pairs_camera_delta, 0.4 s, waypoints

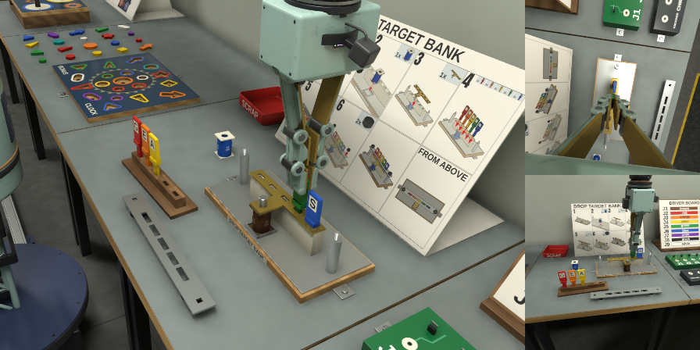R 57 0 717, -5 84 54, -85 25 -46, 4. Base. Camera 506, 6 -84 -54

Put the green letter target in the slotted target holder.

position x=-7 y=-48 z=-19 rotation rx=+0.0 ry=-0.1 rz=-0.1 grip=-4 | base forward=+0 left=-1 turn_left=+0.0
